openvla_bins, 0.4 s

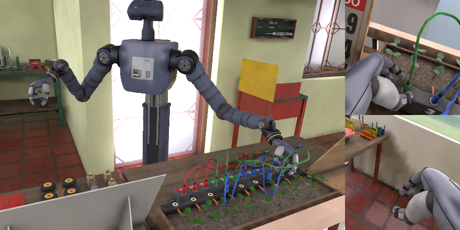R -645 -60 1320, 1 100 -7, -83 -3 -56, 15, tips 15 25 124, 15 68 126, 6 43 74, -10 40 66, -21 39 59. L 429 214 1057, -37 83 -42, -88 -16 45, 18, tips 16 -24 124, 15 -70 125, 7 -43 72, -10 -40 64, -21 -39 57. Base. Camera 611, 4 -95 -32

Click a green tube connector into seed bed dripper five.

128 128 128 128 128 128 40 128 128 128 128 128 128 128 128 128 128 128 128 128 128 128 130 123 129 128 128 128 40 128 128 128 128 128 128 128 128 128 128 128 128 128 128 129 128 128 128
